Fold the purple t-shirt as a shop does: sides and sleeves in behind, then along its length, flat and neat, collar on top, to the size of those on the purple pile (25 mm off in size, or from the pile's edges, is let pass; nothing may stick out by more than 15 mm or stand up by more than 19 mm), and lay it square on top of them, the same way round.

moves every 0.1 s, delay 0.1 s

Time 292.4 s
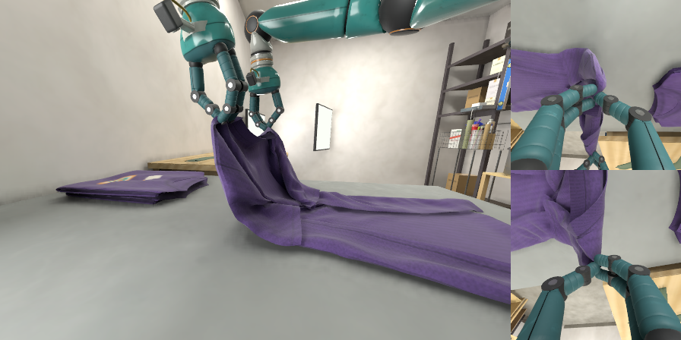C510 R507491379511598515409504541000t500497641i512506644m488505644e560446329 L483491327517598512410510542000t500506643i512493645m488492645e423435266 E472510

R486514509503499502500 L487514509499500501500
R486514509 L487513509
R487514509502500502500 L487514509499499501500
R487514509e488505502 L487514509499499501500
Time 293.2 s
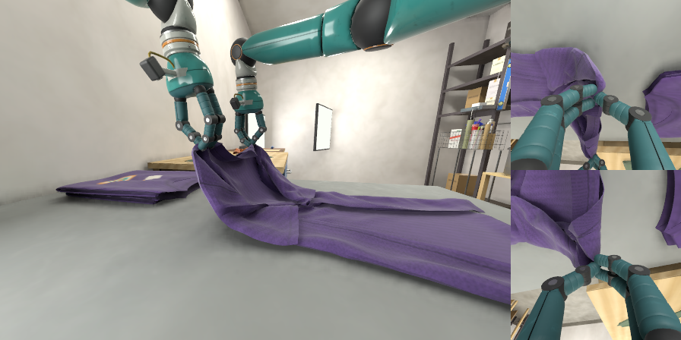C510 R496502386507598521408498540000t500497641i512506644m488505644e552451331 L473502335515598509409510541000t500506643i512493645m488492645e421442268 E472510

R487515509502499501500 L488515509499499501500
R487515509503499502500 L488516508498500501500
R487515508 L488516508498500501500
R487515508502499502500 L488516508
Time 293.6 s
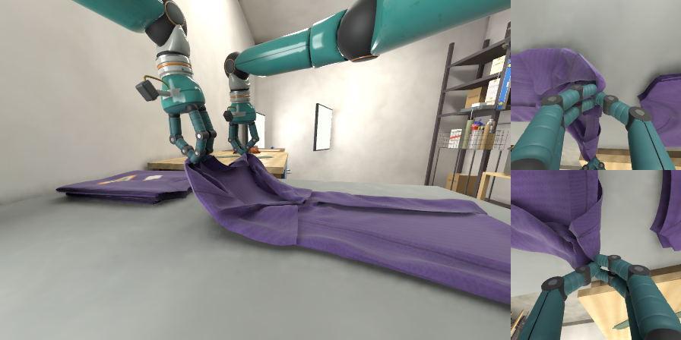C510 R490509390505597523408496539000t500497641i512505644m488505644e546455332 L467509338514599506409511540000t500506643i512493645m488492645e422447270 E472510

R488516508502499502500 L488515508499500501500
R488516507503499502500 L488515508
R488516507 L488516508499500501500
R488516507502500502500 L488516507
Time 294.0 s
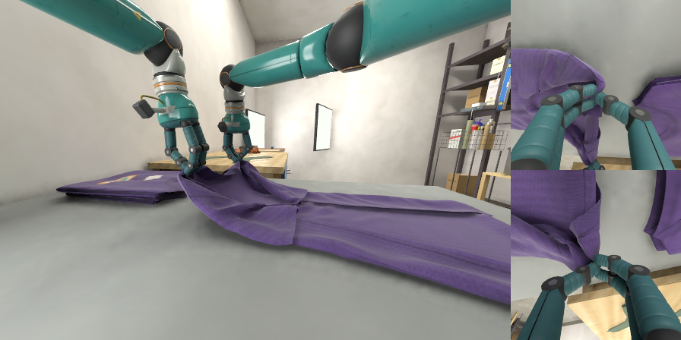C510 R484515393502596526408492538000t500497641i512505644m488505644e542459332 L462515342513599504409511540000t500506643i512493645m488492645e423453272 E472510

R489515507502500502500 L489516507499500501500
R491513506502500502500 L491513506
R492512505502500502500 L492511505499500500500
R494509504 L493509504
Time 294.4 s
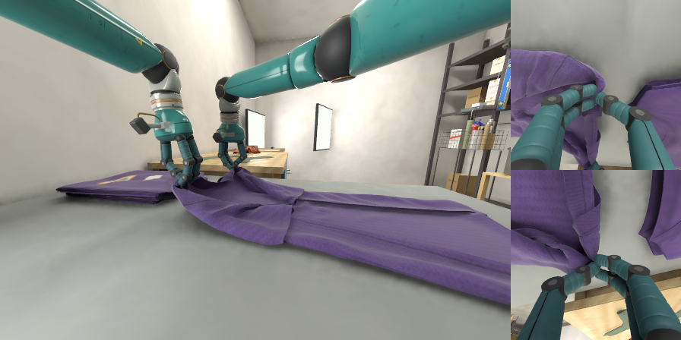C510 R480522396500596529408489537000t500497641i512505644m488505644e537464331 L458522345512599503409510540000t500506643i512493645m488492645e425458273 E472510

R495507503501500501500 L495507503
R496505502 L497505502
R498503501 L498503501
Rt500515491i500486493m500487494 Lt500495497i500504498m500506498
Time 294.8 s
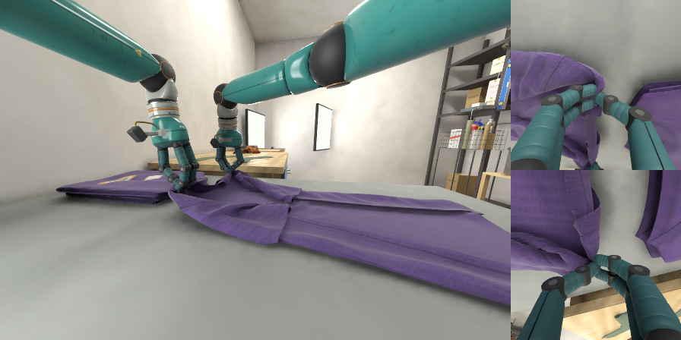C510 R477525398499595530408487537000t500497641i512505644m488505644e534466331 L455525346513599502409511540000t500506643i512493645m488492645e425460274 E472510

Rt500500499i500498499m500499500 Lt500503500i500498500m500499500
R500500500t500489504i500507502m500508503 Lt500509502i500493502m500495501
Rt500487504i500509502m500509502 Lt500509503i500492502m500494502
Rt500487504i500509502m500509502 Lm500494502
